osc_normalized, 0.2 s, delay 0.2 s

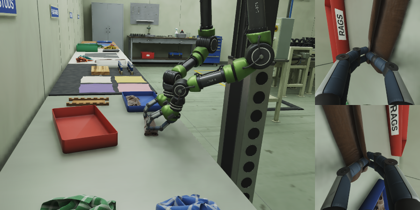R 382 -83 853, 78 4 -62, 62 -12 78, 0, tips 0 -5 146, 12 5 148, -12 5 147. L 398 86 852, 76 -21 -62, -63 3 -78, 0, tips 0 5 146, 12 -6 147, -12 -6 147. Base. Camera 637 1257 1316, -22 -93 -29, -98 21 4

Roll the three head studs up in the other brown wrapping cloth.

[-0.025, 0.000, 0.000, 0.000, 0.000, 0.000, 1.00, 0.000, 0.000, 0.000, 0.000, 0.000, 0.000, 0.000, 0.000, 0.000, -0.027, 0.002, -0.002, 0.000, 0.000, 0.000, 0.99, 0.000, 0.000, 0.000, 0.000, 0.000, 0.000, 0.000, 0.000, 0.000, 0.000, 0.000, 0.000]
